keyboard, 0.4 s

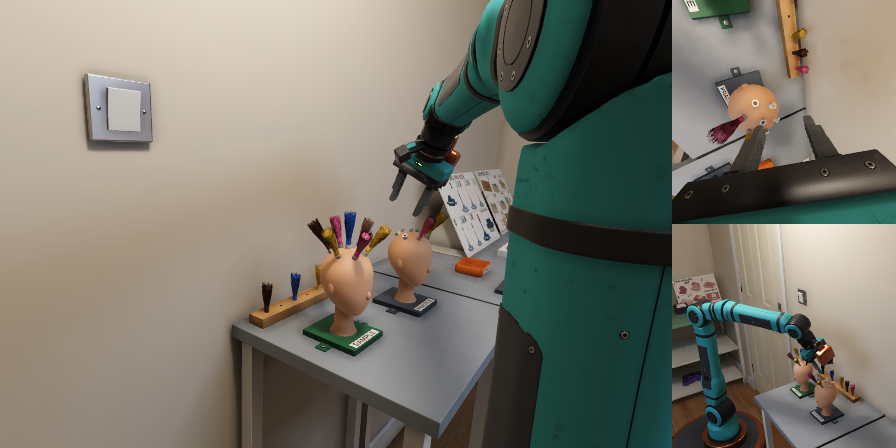R 162 128 858, -22 88 41, -75 -42 50, 53. Camera 368, 1 21 98, 100 -5 0

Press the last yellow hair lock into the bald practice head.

> a78 f49 w2 k8 q1 l2
